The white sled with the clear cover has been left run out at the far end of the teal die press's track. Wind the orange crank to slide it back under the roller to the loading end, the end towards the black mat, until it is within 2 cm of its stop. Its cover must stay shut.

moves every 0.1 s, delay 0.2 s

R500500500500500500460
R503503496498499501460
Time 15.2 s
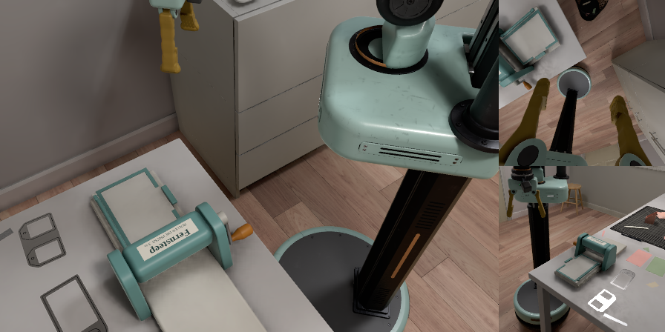C551 R472617404500600500518500598100e518537396

R508507489494496502460
R513510481490493502500
R517514474487491503500
R518516471485490504460
R519516471485489504473
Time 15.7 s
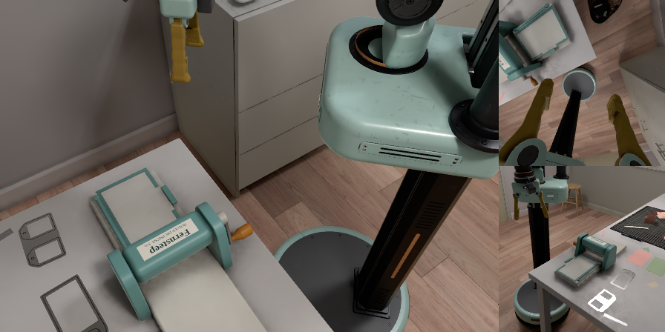C551 R476620398497599490511510599079e520535396

R519516471485489503500
R519516471485489503500
R519516471484490504500
R520515471484490504500
R519515471485489504500
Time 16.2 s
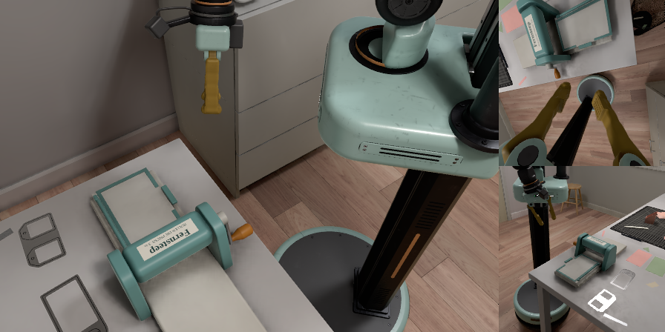C551 R486629382495593463490536593038e521535397

R519515471485489503500
R520515471485489503500
R520515471484489504500
R520515471484490504500
R520515471485490504500
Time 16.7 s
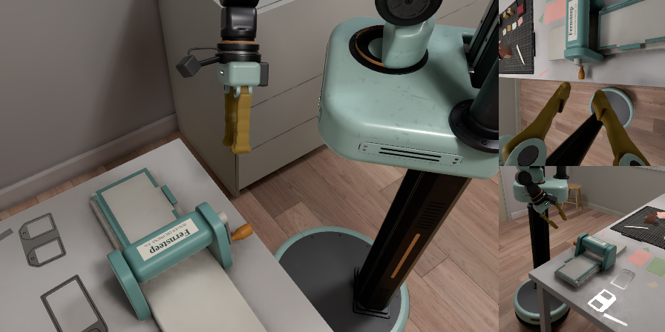C551 R496637367499579439471558576038e513541399

R520515471485489504500
R520515471484489504500
R519514473486490503500
R516512477488492503500
R513509483490493502500
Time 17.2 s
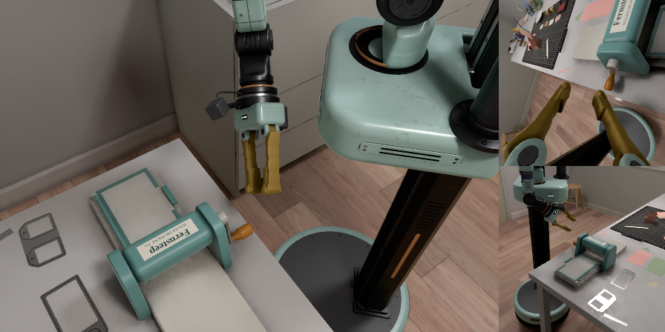C551 R507646351507560420453573550038e502558399

R509506488493495502500
R505503493496497501500
R502501497
hold
hold
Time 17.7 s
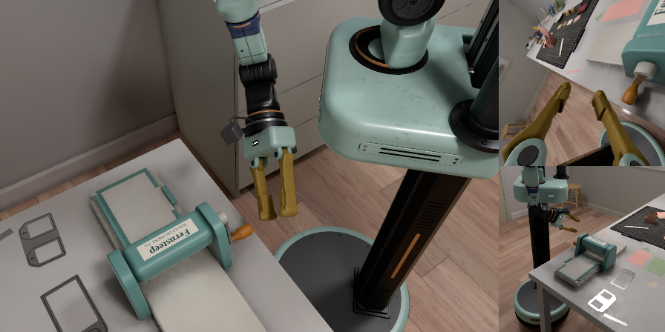C551 R511650344513549414447577536038e498570396

R500508496
R499516492
R499522491
R497525493
R494523501
R491519511
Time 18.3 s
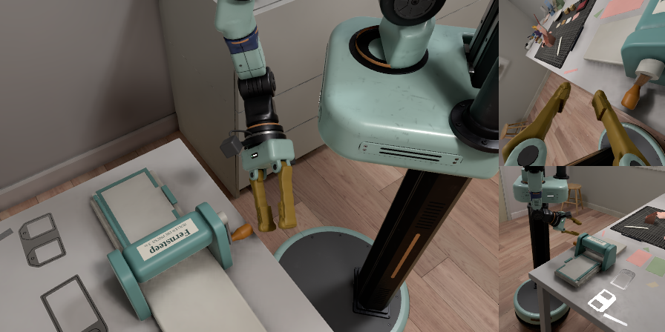C551 R511655341513549414447577536038e497576393

R488516518
R486513522
R481507526
R477499529
R476485531
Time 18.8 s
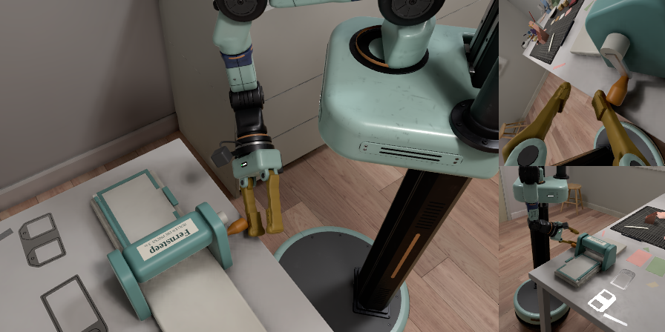C551 R506666349514549414447577535038e498586401

R477473529
R484462520
R493456509
R503454494
R512458482
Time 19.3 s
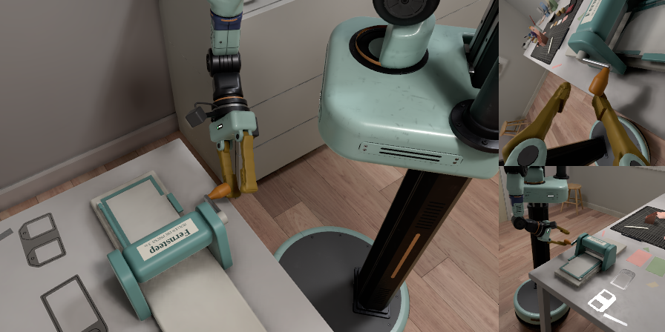C551 R496656362513550414447577536038e500577409

R520468470
R526481463
R527498461
R526513464
R521528471
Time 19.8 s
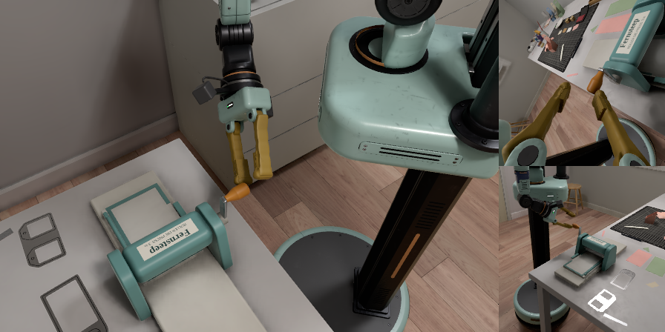C551 R503638351513550414447576537039e502558400

R514539481
R505544494
R496545507
R487539520
R480529530
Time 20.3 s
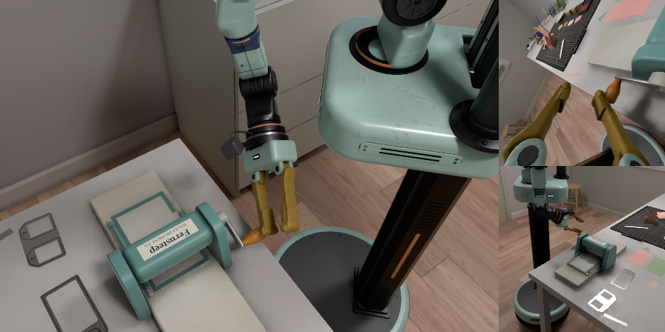C551 R512653339513549414447577535038e497574390

R475514536
R472500537
R474484534
R478471529
R486459517
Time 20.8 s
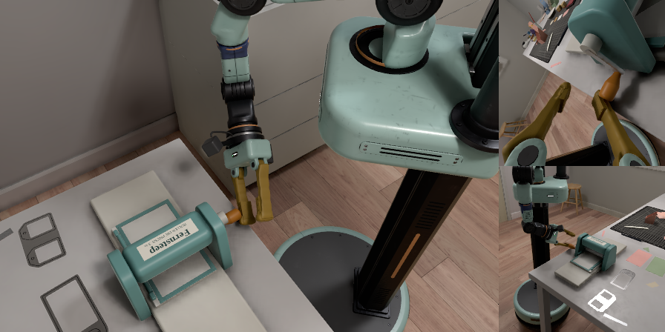C551 R502665354514548414447577535037e499586404

R495453505
R505454491
R514459479
R522470469
R526483463
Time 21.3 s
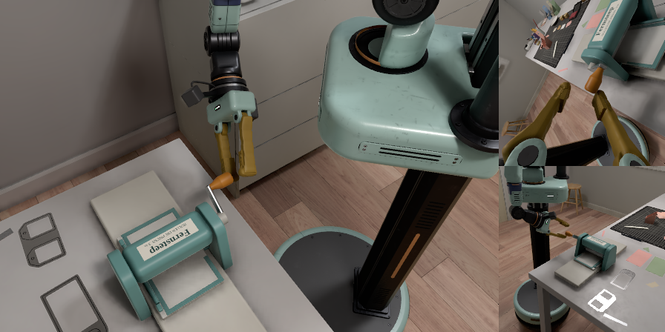C551 R497645361513550414447576537038e501567407

R527500461
R525516464
R520531473
R513541483
R503545497
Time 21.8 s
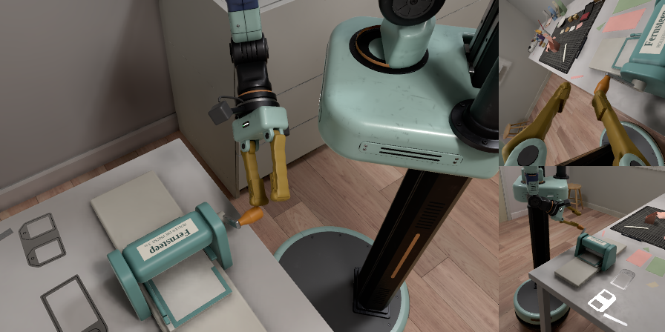C551 R509641343513550414447577536038e500561393

R494544510
R485536522
R479526531
R474511536
R472497537
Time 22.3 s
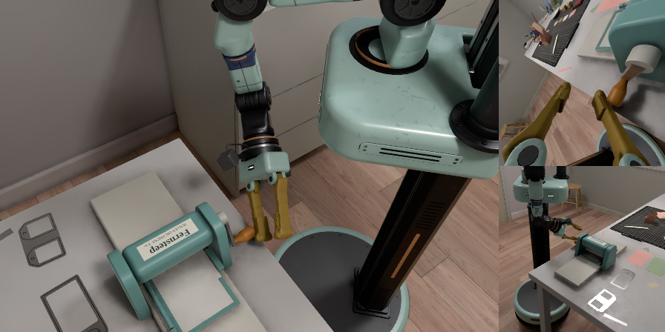C551 R509663343514548413447577535038e497583394

R474480533
R479468527
R488458515
R497453503
R507454488
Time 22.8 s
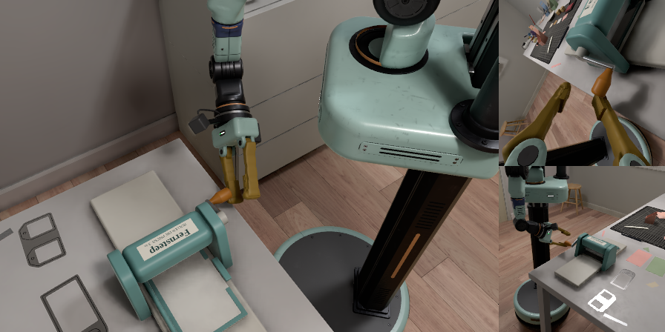C551 R497658361513549414447577536038e500580408

R516460476
R523473467
R526487462
R526504461
R524519465
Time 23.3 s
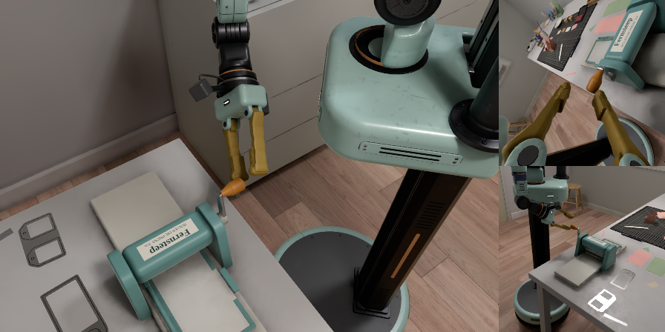C551 R501639354513550414447576537039e502559402

R519533475
R512540485
R503539497
R497533506
R494524510
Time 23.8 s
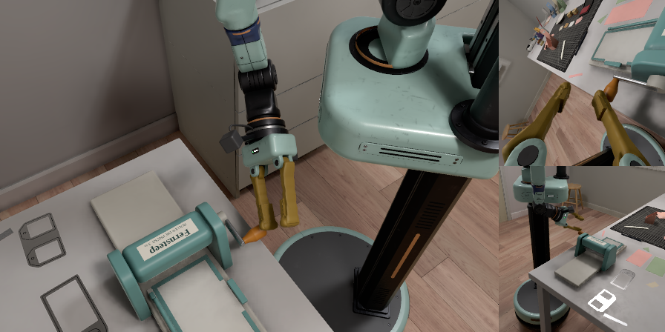C551 R512653338513549414447577535038e497575390

R494515510
R496508506
hold
hold
hold
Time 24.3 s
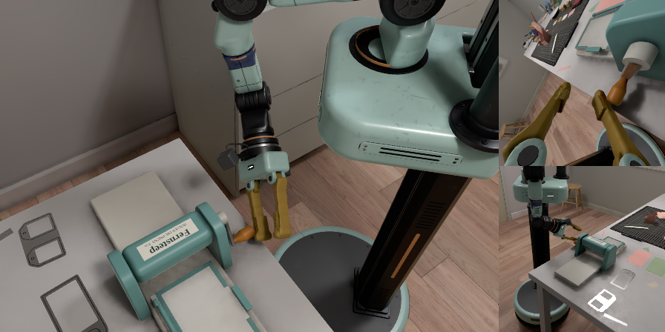C551 R510662342513549414447577535038e497582393

R499490507500500500540
R499479516500500500540
R498469521500500500540
R497463523500500500540
R496460522499499500540
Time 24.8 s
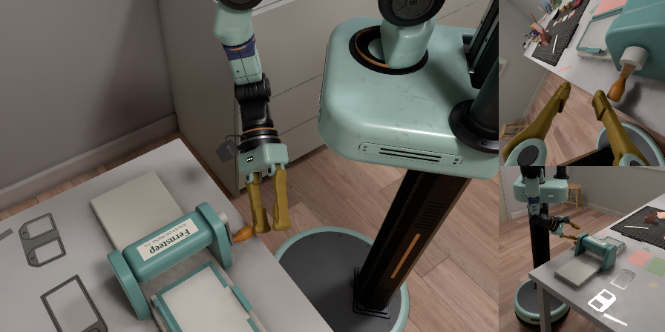C551 R509658345513549414447577536038e497578397

R496461520499499500525
R496467517
R498476512
R499487506
hold
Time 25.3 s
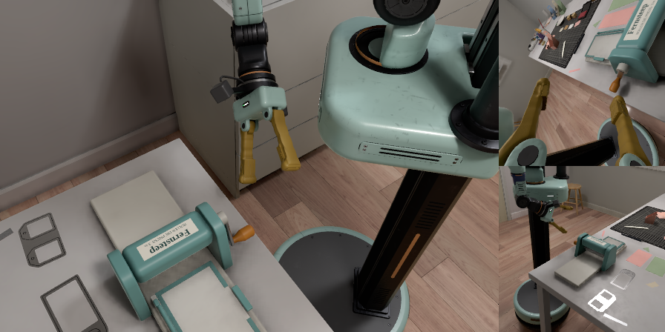C551 R507639357513550414447576536100e504558406

hold
hold
hold
hold
hold
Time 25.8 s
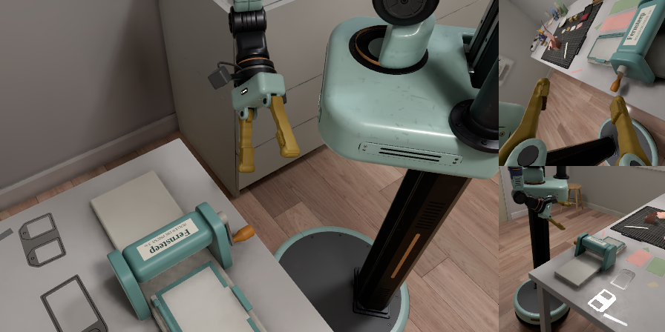C551 R507635358513549414447577536100e505556407

hold
hold
hold
hold
hold
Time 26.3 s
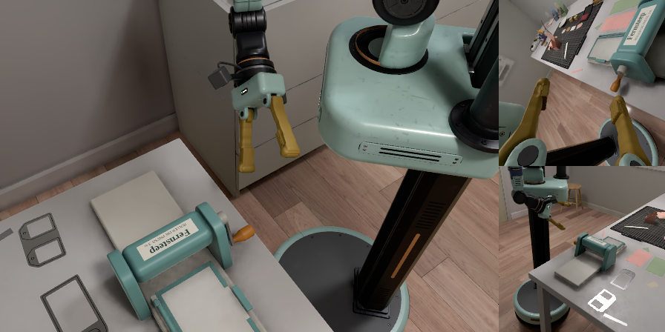C551 R507635358513549414447577536100e505556407

hold
hold
hold
hold
hold
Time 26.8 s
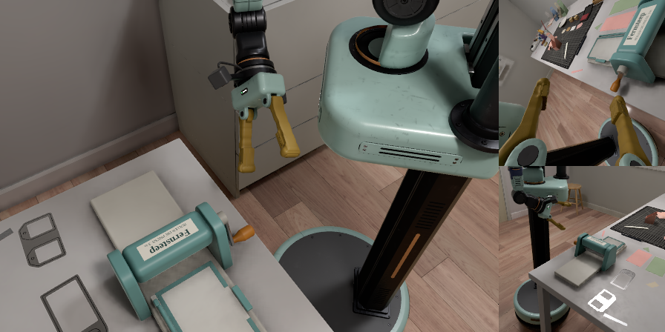C551 R507635358513549414447577536100e505556407

done
